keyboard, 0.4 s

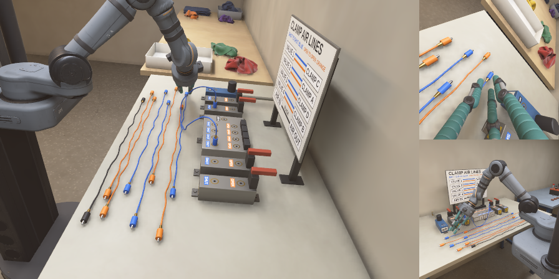R -58 489 1143, 0 72 70, 2 -70 72, 28. Base. Camera 1362, 5 54 84, 100 -10 0

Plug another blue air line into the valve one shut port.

> d2 f6 w15
